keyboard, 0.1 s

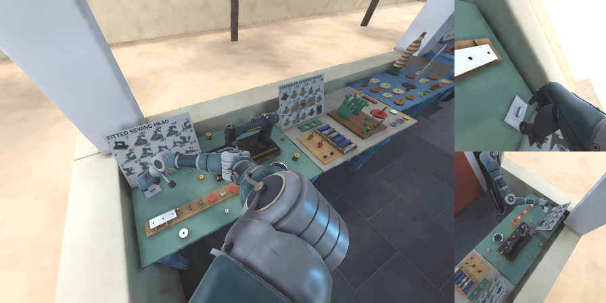R -378 729 377, -19 94 27, -81 1 -59, 26, tips 15 18 124, 15 75 125, 6 44 74, -10 40 66, -21 39 59. Base. Head -57 50. Camera 797, 0 77 64, 100 0 0

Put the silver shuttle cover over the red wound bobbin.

> a3 f7 q1
